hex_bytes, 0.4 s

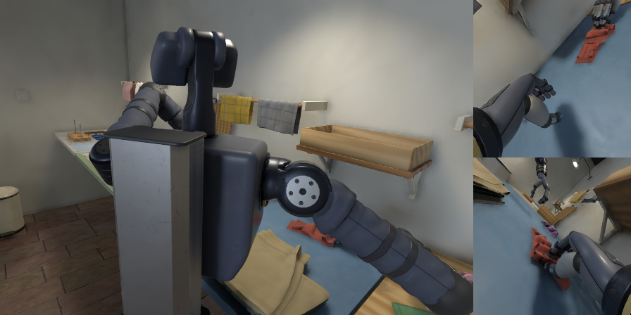R 399 532 851, -29 80 52, -56 -58 59, 8, tips 15 34 125, 21 57 126, 4 56 126, -13 50 122, -28 51 109. L 46 453 1030, 17 98 6, -92 18 -36, 40, tips 15 -19 124, 21 -74 126, 4 -74 125, -12 -75 122, -28 -77 109. Base. Camera 556, 1 27 96, 100 -5 0

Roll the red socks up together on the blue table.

7F78A8796A207527AEFFF7FF7F38058008008008008008007FA7F0802800800800800800800800800800949800800800800800800800800800800800800800800800800800800
